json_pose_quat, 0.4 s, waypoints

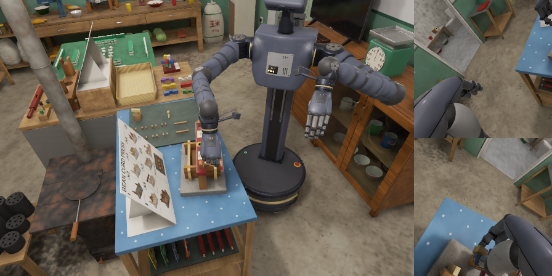R 713 -114 183, -19 -9 -98, 88 42 -21, 2, tips 16 35 124, 16 59 125, 7 45 63, -10 43 56, -22 42 51. L 520 200 297, 0 0 -100, -100 0 0, 96, tips 15 12 123, 21 -106 124, 4 -106 125, -13 -107 122, -28 -104 102. Base. Camera 1402 176 957, -68 -32 -65, -38 92 -5
{"right": {"position": [0.713, -0.114, 0.183], "rotation": [0.059, -0.532, -0.840, 0.089], "gripper": 0.002, "thumb": [0.016, 0.035, 0.124], "index": [0.016, 0.059, 0.125], "middle": [0.007, 0.045, 0.063], "ring": [-0.010, 0.043, 0.056], "little": [-0.022, 0.042, 0.051]}, "left": {"position": [0.520, 0.200, 0.297], "rotation": [0.001, 0.708, -0.706, -0.001], "gripper": 0.096, "thumb": [0.015, 0.012, 0.123], "index": [0.021, -0.106, 0.124], "middle": [0.004, -0.106, 0.125], "ring": [-0.013, -0.107, 0.122], "little": [-0.028, -0.104, 0.102]}, "base": [0.000, 0.000, 0.000]}

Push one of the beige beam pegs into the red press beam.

{"right": {"position": [0.713, -0.117, 0.179], "rotation": [0.047, -0.522, -0.848, 0.075], "gripper": 0.000, "thumb": [0.016, 0.047, 0.120], "index": [0.018, 0.045, 0.120], "ring": [-0.011, 0.043, 0.056]}}
